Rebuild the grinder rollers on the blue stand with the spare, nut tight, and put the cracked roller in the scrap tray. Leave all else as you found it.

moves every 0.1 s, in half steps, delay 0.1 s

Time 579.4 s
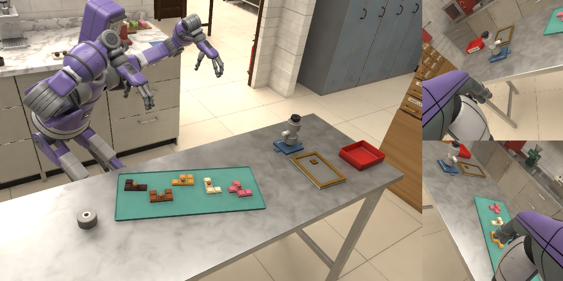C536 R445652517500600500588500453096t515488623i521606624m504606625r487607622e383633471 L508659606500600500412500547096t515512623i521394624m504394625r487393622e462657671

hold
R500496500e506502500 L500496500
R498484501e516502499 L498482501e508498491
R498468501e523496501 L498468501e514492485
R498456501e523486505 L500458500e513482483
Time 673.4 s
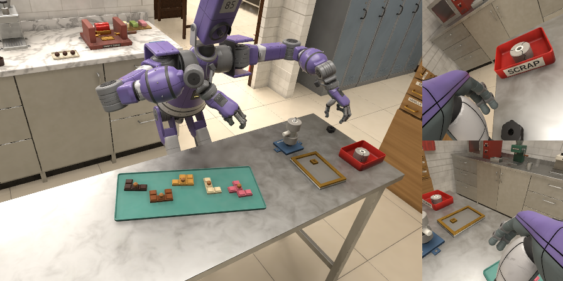C536 R532658502530588536576500435070t515504624i524589626m507589625r490540566e427641501 L656689572500600499418500558051t515486624i524420626m507420625r490460566e612644658

L499500498
L499504498
L499518498500504500500
L501536496502506499500t500497500i500503500m500503500
L501552496502506499500t500495500i500505500m500505500
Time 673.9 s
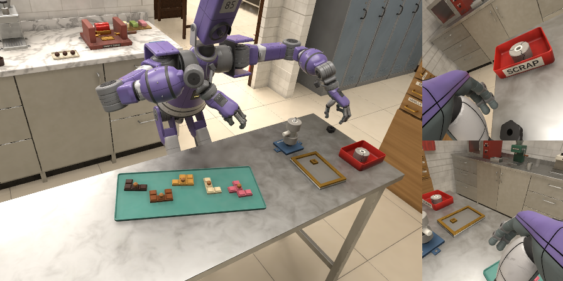C536 R532658502530588536576500435070t515504624i524589626m507589625r490540566e427641501 L656692572500600500419500559051t515486624i524420626m507420625r490460566e612644658

L501558496500504500500t500495500i500505500
L499548498t500495500i500505500m500505500
L499528498t500496500i500506500m500505500
L500514500t500496500i500506500m500505500
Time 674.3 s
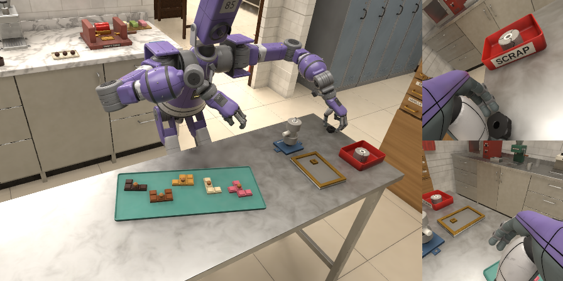C536 R532658502530588536576500435070t515504624i524589626m507589625r490540566e427641501 L656702571500600500421500561041t515482624i524425626m507425625r490460566e612645657

L500504500t500496500i500506500m500505500
Lt500496500i500506500m500505500
Lt500501500i500501500m500505500
L500500500t500492499i499505499m500503499r500500499
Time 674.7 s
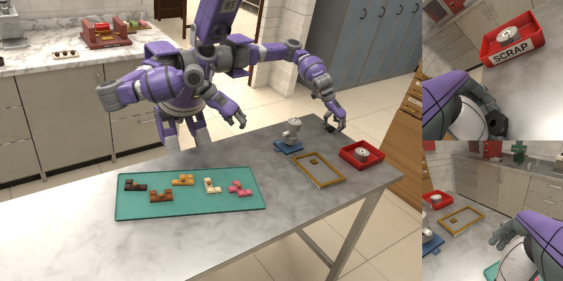C536 R532658502530588536576500435070t515504624i524589626m507589625r490540566e427641501 L656704571500600500421500561032t515479625i524432626m507431625r490460566e613645657

Lt502474493i498512496m499509496r500500497
Lt504459484i498520493m499516492
Lt505456481i497522492m499519491r500500497
L500496500t505457480i497524491m499520491r500500497
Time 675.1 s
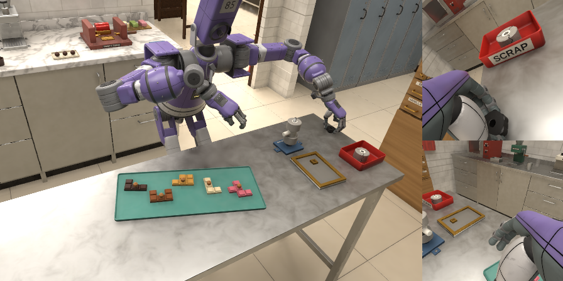C536 R532658502530588536576500435070t515504624i524589626m507589625r490540566e427641501 L656704571500600500421500561028t515476624i524433625m506433625r490460564e613645657

L500482500r500500497
L499464498t505460483i498523492m500519492r500500497
L494444496500498500500t503468488i498519494m501515494r500500497
L484430490500494500500t503469489i497518494m500514495
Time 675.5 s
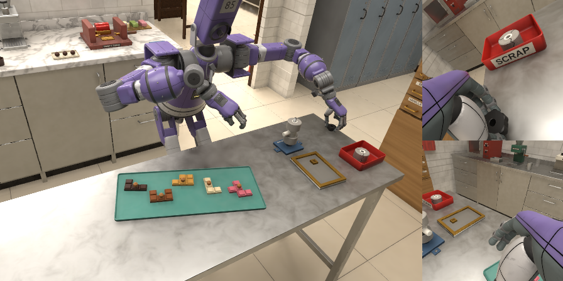C536 R532658502530588536576500435070t515504624i524589626m507589625r490540566e427641501 L656700571500600500421500561028t515476624i524433625m505433624r490460560e612645657

L466434480501482502500r500499497
L446444465501468502500t504466487i497519494m499515494
L438450459502464499500t504463485i497521493m500517493
L433448457502462499500t505459482i497523492m500519492r500499499
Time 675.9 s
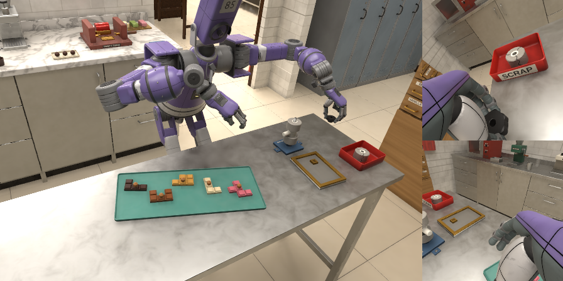C536 R532658503530588536576500435070t515504624i524589626m507589625r490540566e427641501 L647685565500600500412500547028t515476624i524432626m506433625r490459557e616642651

L433450457500462500500t505457481i496524491m499520491r500498499
Re502500499 L431450455500462500500e522468415
L433452457500462500500e517460406
L433450457500462500500
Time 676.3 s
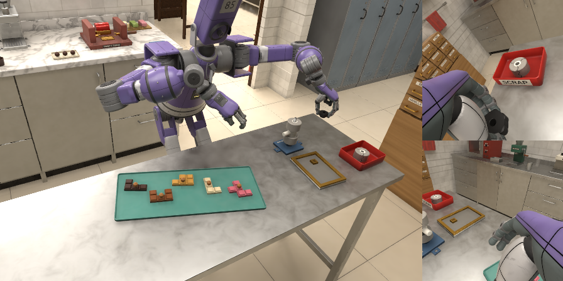C536 R532658503530588536576500435070t515504624i524589626m507589625r490540566e427641501 L635675558500600500403500524028t515476624i523432626m507433625r490457556e620639638

L433458457503464501500e504454402
L431460455503464501500e493438403
L428470454501462502500e481428403
L427482452500462500500e467418406
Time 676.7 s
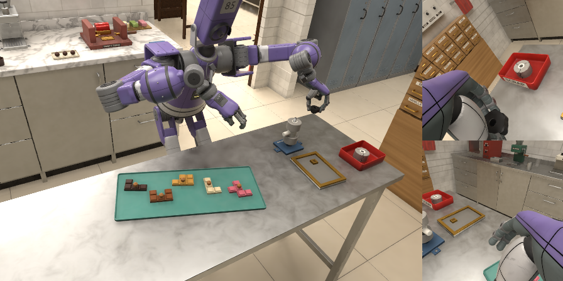C536 R532658502530588536576500435070t515504624i524589626m507589625r490540566e427641501 L620665548500600500400500496028t515476624i523432626m506433625r490457556e620628617

L428494454500464500500e461428412
L434502459500468500500e461452420
L450506468500476500500e469472439
L468504479500484500500e482486464
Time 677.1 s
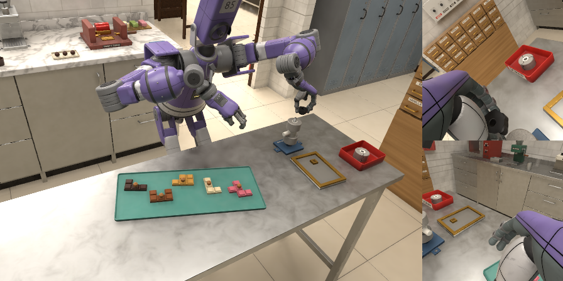C536 R532658502530588536576500435070t515504624i524589626m507589625r490540566e427641501 L604663538500600500405500469028t515476624i523432626m506433625r490457556e612613598

L484502490e491492484
L497502497499498503500t504464485i498521493m499517493e499500496
Lt503469489i499518494m499514495
hold
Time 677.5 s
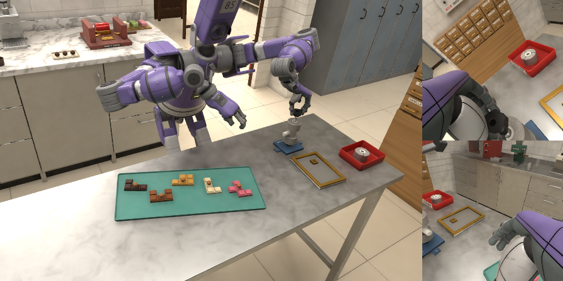C536 R532658502530588536576500435070t515504624i524589626m507589625r490540566e427641501 L600664536500600500408500462028t515476624i523432626m506433625r490457556e610611592

hold
L498504501
L496510501e496492499
L498512501e493490498
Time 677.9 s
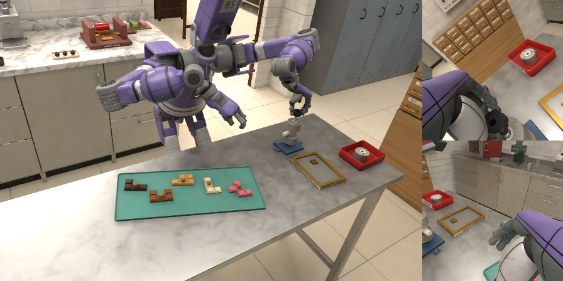C536 R532658502530588536576500435070t515504624i524589626m507589625r490540566e427641501 L600665536499600500408499462028t515476624i525432626m506433625r490457556e609611592

L500510500e494490500
L500510500
L500512500
L500514500
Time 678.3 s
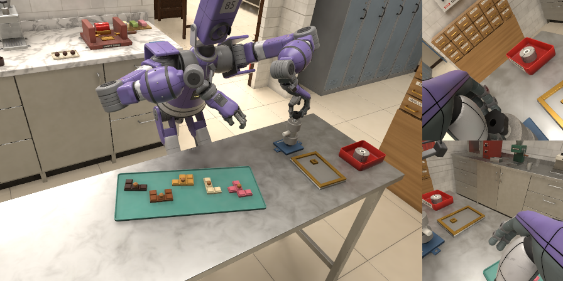C536 R532658502530588536576500435070t515504624i524589626m507589625r490540566e427641501 L599667536500600500408500462028t515476624i525432626m506433625r490457556e609610592

L500512500t504469489m500515494
L500506500
hold
Lt505465486i496520493m499517493
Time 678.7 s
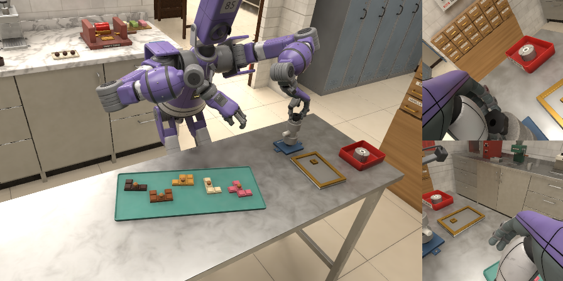C536 R532658503530588536576500435070t515504624i524589626m507589625r490540566e427641501 L600669536500600500408500462028t515476624i525432625m507433625r490457556e609611592

Lt505461484i496523492m499519492
L499500498500508500500t506457481i496525491m499521491
L499502498500544500500
L499502498500584500500e524506560
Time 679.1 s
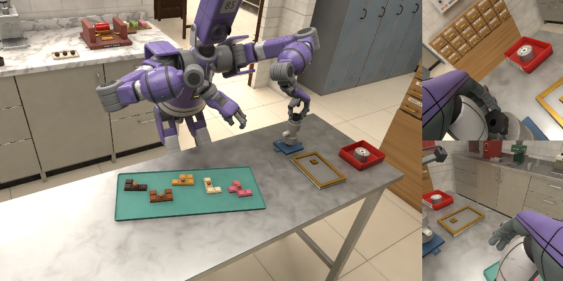C536 R532658503530588536576500435070t515504624i524589626m507589625r490540566e427641501 L600669536500600500403500475028t515476624i525433625m508433625r490457556e610611595

L499500498500604500500
L497502499500610500500
L497502499498610501500e539568599
L497502499499610503500
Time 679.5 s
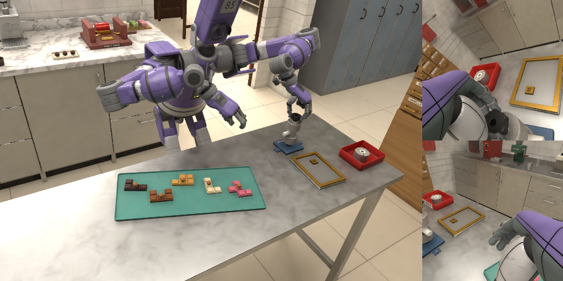C536 R533658503530588536576500435070t515504624i524589626m507589625r490540566e427641501 L600669536500600501410500543028t515476624i525433626m508432625r490457556e616615608

L497500499500608500500
L496500499500608500500
L496502501499604503500
L496500501499600503500
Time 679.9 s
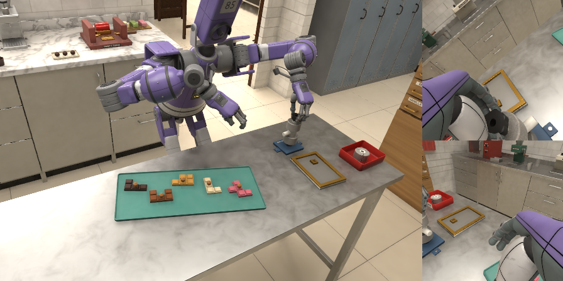C536 R533658502530588536576500435070t515504624i524589626m507589625r490540566e427641501 L600669536501600501467500594028t515476624i525433626m508433625r490457556e620628627

L496500501501600502500
L496500501501598502500
L497500503501602502500t508457480m497521490e504500467
L499500503501604502500
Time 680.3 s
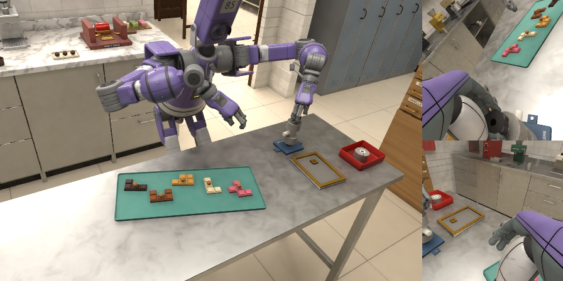C536 R532658502530588536576500435070t515504624i524589626m507589625r490540566e427641501 L600669535501600500540500592028t515476624i525433626m508432625r490457556e621633630

L499500503501608502500
L499500503501608502500e498496412
L499500503502608499500
L499500504502606499500e486492399
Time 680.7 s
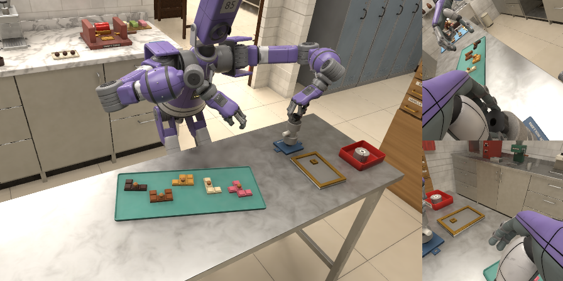C536 R532658502530588536576500435070t515504624i524589626m507589625r490540566e427641501 L600669535500600499597500526028t518475624i524432626m505434625r490457556e620632610

L499500504502608499500t504458480i496526490m500519491e478486402
L501500504502606499500t503459482i496525491m500518492
L501500504502602499500t501479494i499512497m501509497e471488423
L501500502502590499500t501500500i501500500m501500500e466456442
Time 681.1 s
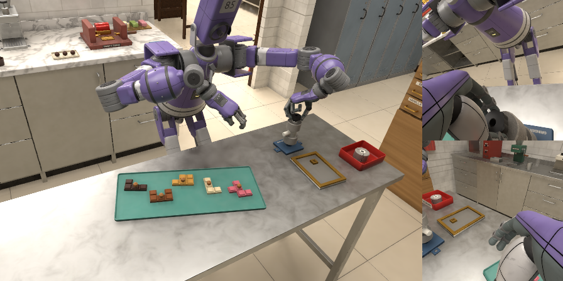C536 R532658502530588536576500435070t515504624i524589626m507589625r490540566e427641501 L600669535500600500590500457028t518475624i522432626m504434625r490457556e617631595

L501500502500576500500t500501500i502499500m500499500e464432461
L503500503t500501500i501498500m500499500
L503500501499492498500t500501500i500498500m500498500e497484505
L503500501499442498500t500502500i500497500m500497500e513494534
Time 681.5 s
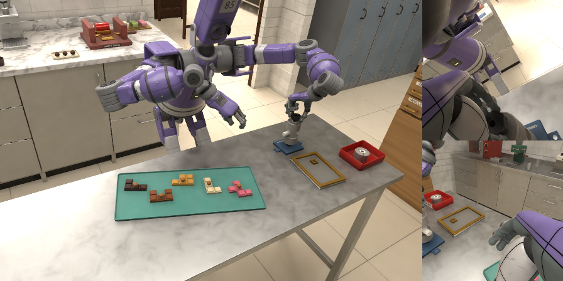C536 R532658502530588536576500435070t515504624i524589626m507589625r490540566e427641501 L600669536499600500565500424033t517479625i524430626m505432625r490457556e611621586

L500500500500406500500t499508500i500493500m500490500r500502504
L500500500500392500500t499506499m501489499r500503506e529502577
L500498500500386500500t498503500m501493500r500502508
L498500501498386501500i499499499m501500500e532528603
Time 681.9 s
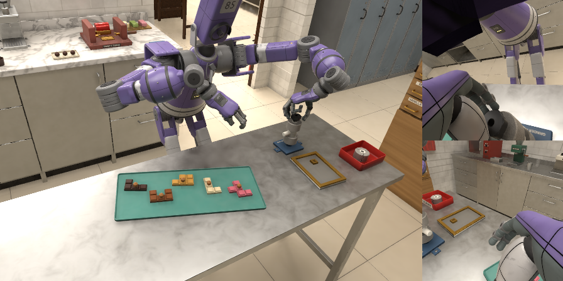C536 R532658502530588536576500435070t515504624i524589626m507589625r490540566e427641501 L600669536501600500598499482047t517484624i524423626m505421625r490460560e615621597

L498500501498388501500r500500504
L500498500498388501500
L500498500498388501500
L500498500496394501500r500500501
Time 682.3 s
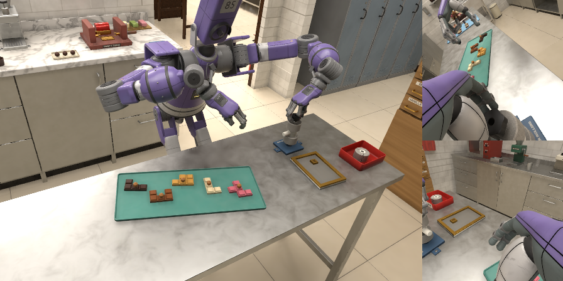C536 R532658503530588536576500435070t515504624i524589626m507589625r490540566e427641501 L600670536501600501573498569046t515484625i523423625m506423625r490460565e620626623

L499498498496398501500
L497498499498402501500e498514539
L497498499498408501500e502520518
L500500500498406501500e503518497
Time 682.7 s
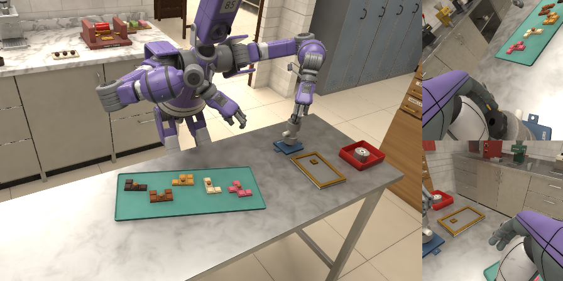C536 R532658503530588536576500435070t515504624i524589626m507589625r490540566e427641501 L600669536501600501516499599046t515484625i523423625m506423625r490460566e619627631

L502500499500402500500e505502475
L499500498500396500500
L499498498500392500500
L501498497500390500500
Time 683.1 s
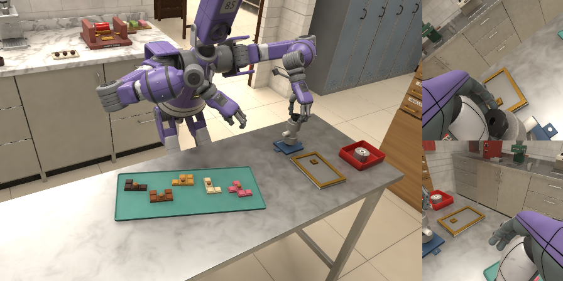C536 R532658503530588536576500435070t515504624i524589626m507589625r490540566e427641501 L600669536500600500446500584046t515484625i523423625m506423625r490460566e620628626

L501500497500388500500e483454396
L499500498502390499500t500496500i500503500m500503500e472450396
L500500500502386499500t500495500i500508500m500505500
L500500500501396497500t500495500i500509500e461458414
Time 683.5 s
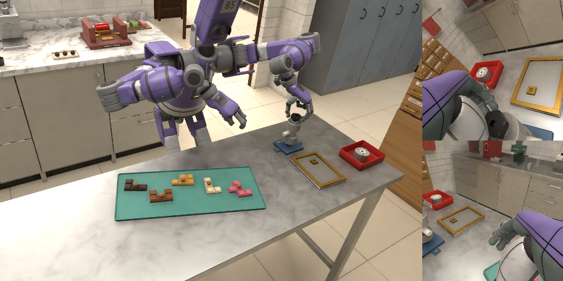C536 R532658503530588536576500435070t515504624i524589626m507589625r490540566e427641501 L600669536499600499401499516043t515482625i523424625m506424625r490460566e617619606

L500500500504440499500t500495500i500504500m500505500
L501498502502480499500t500495500i500503500m500505500
Li500499500m500505500
Lt500490498i500505499m500503499
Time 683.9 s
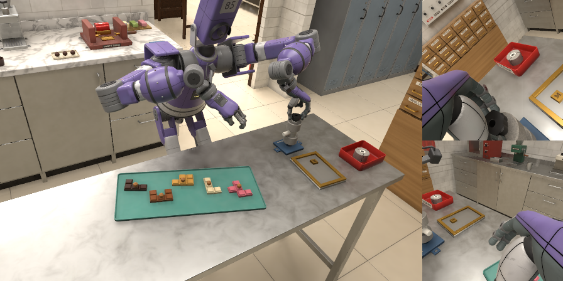C536 R532658503530588536576500435070t515504624i524589626m507589625r490540566e427641501 L600669536500600500402500478032t516478625i524430625m506431625r490460566e612614595

L500500500502512499500t502474492i499513497m500510496r500500497
L500500500500552500500t503467488i498517495m500513494e513500540
L501500502500590500500t501476492i498512497m500509496r500500497
L501500502500606500500t501475492i498514496m500511496r500500497
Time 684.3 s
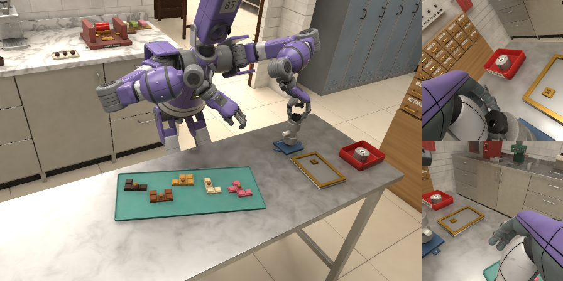C536 R532658502530588536576500435070t515504624i524589626m507589625r490540566e427641501 L600669536500600500400500505028t516475624i524432625m506432625r490460563e613614599

L500500500501610502500t500474491i498515496m500512496r500500497
L500500500501612502500t500473491
L501500502498612501500t501474492r500500497
L501500502498606501500t501476493i498514497m500511497
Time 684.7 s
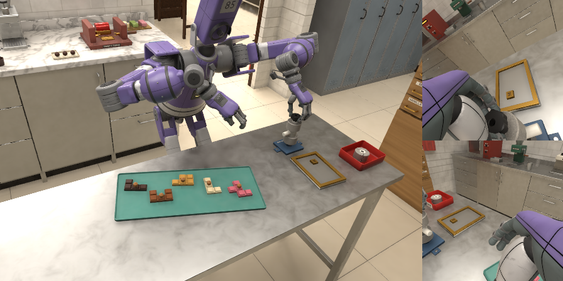C536 R532658502530588536576500435070t515504624i524589626m507589625r490540566e427641501 L600669536500600501444499583028t516475624i524431625m506432625r490460560e620626624

L500500500498602501500t500479494i498512497m500510497r500499497
L500500500501600502500t500482495i498511497m500508497
L500500500501598502500t500485496i498509498m500507498
L500500500499598503500t500487497i498508498m500506498r500499499
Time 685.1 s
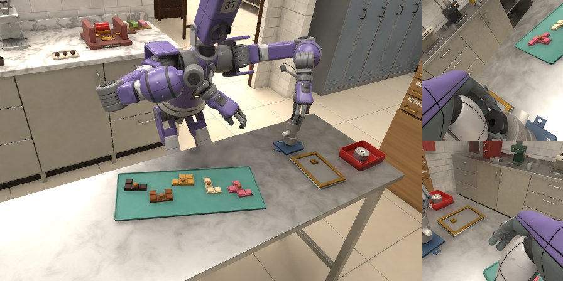C536 R532658502530588536576500435070t515504624i524589626m507589625r490540566e427641501 L600669536501600501507499600029t516475624i524431625m506431625r490459557e620631631

L501500502498598501500e504502467
L500500500500602500500t500486497i499509498m500507498r500499499
L500500500500610500500t500484496i499511497m500508497r499499499
L500500500500612500500t500483495e498494410
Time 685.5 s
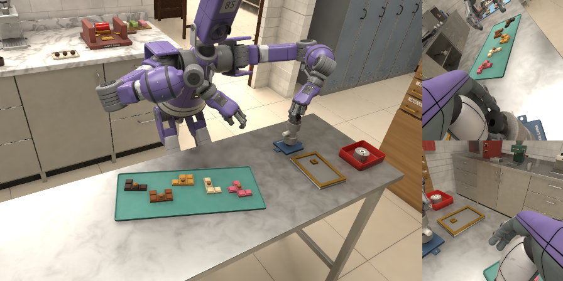C536 R532658502530588536576500435070t515504624i524589626m507589625r490540566e427641501 L600669536500600500574500568029t516476624i524431625m506431625r490458556e621632624

L500500500500610500500
L500500500499610498500e484494400
L500500500499610498500t501481495i498511497m500509497e476488403
L500500500501606497500t501478494i498512497m500510497e471482411
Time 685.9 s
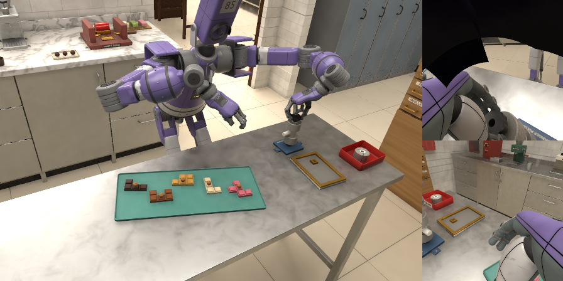C536 R532658502530588536576500435070t515504624i524589626m507589625r490540566e427641501 L600669536500600499598500480029t515476624i524432625m506432625r489457556e618631598

L500500500501598497500t501476493i498513497e470480428
L500500500499590498500t501481495i498510497m500508497e467454444
L501500502499556498500t500493499i499504499m500503499e475452470
L501500502501512497500t500501500i500499500m500499500
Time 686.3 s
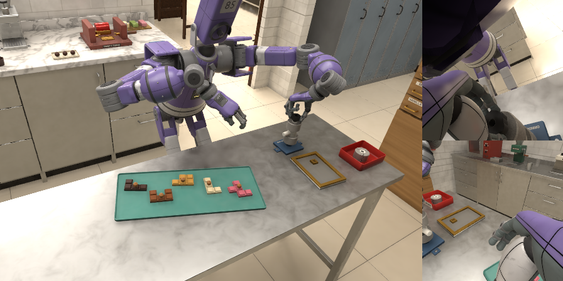C536 R532658502530588536576500435070t515504624i524589626m507589625r490540566e427641501 L600670536499600500569500428029t516476624i524432625m506432625r489457556e612624587

L501500502501460497500i500499500m500498500
L503500501500418500500t500501500i500498500m500497500e523502551
L503500501500396500500t500501500i500497500m500497500
L500500500500392500500t500504500i500494500m500495500r500500501e527502590
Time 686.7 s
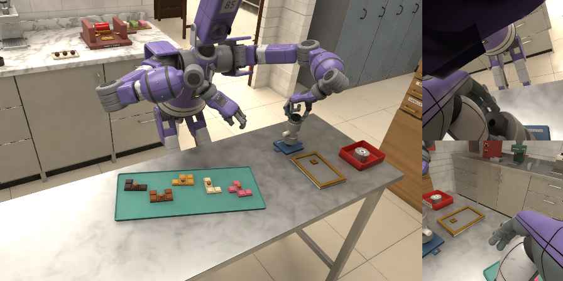C536 R532658502530588536576500435070t515504624i524589626m507589625r490540566e427641501 L600670536500600500595500469034t516478625i524429625m506429625r489457556e616624596

L500500500498390501500t500505500i500494500m500494500r500501505
L501500502498392501500m500496500
L501500502500390500500t500502500r501501505
L500500500500392500500r501501505
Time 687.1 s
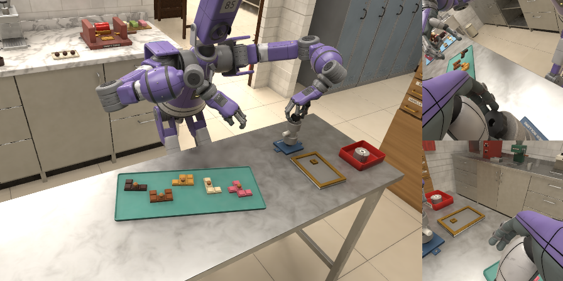C536 R532658503530588536576500435070t515504624i524589626m507589625r490540566e427641501 L600670536500600501587499549044t515483625i524423625m506424625r489458561e620625617

L500498500498396501500r501501505e502520582
L500498500497396499500r500501504
L500500500497402499500
L498500501498404501500e500516525
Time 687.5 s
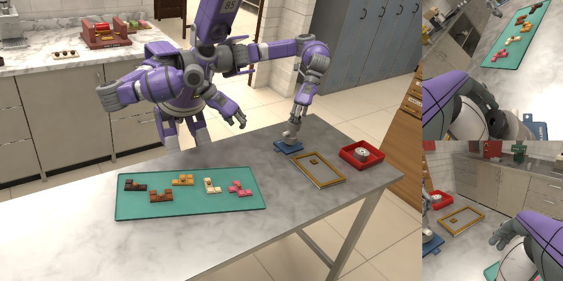C536 R532658503530588536576500435070t515504624i524589626m507589625r490540566e427641501 L600670536501600501538499593045t515483625i524423625m506424625r490459565e620628629

L498500501498404501500e503518503
L502500499500402500500e505508477
L501498497500398500500
L499500498500394500500
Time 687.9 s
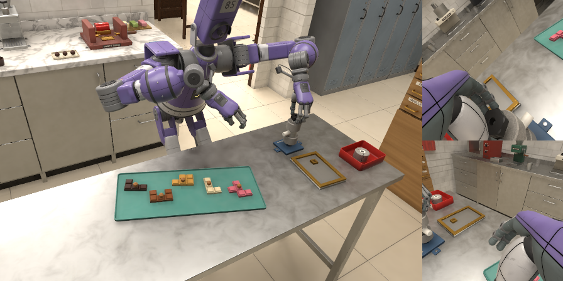C536 R532658503530588536576500435070t515504624i524589626m507589625r490540566e427641501 L600670536500600501457499590045t515483625i524423625m506424625r490460566e620629627

L499500498500392500500
L499500498500392500500e485454402
L501500497502390499500e475446399
L502500499502394499500
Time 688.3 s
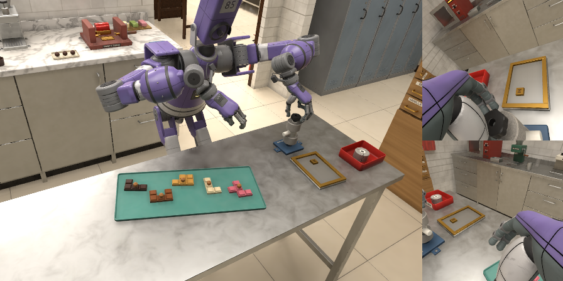C536 R532658502530588536576500435070t515504624i524589626m507589625r490540566e427641501 L600670536499600499409499540045t515483625i524423625m506424625r490460566e619623613

L500500500502394499500t500495500i500505500m500505500e460454410
L500502500504390499500e450440419
L500496500504412499500t500495500i500505500e458454442
L500496500501456497500t500495500i500505500m500505500
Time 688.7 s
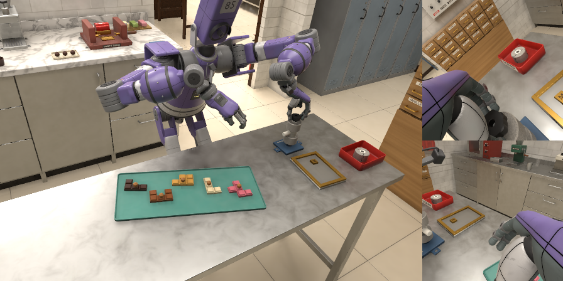C536 R532658502530588536576500435070t515504624i524589626m507589625r490540566e427641501 L600670535500600500407500464037t515479625i524428625m506428625r490460566e611613594

L501500502499488498500i500505500
Lt500499500i499500500m501500500
Lt501485496i499506498m500505498r500500499
L500500500501522502500t502469490i498513496m500512495r500500497
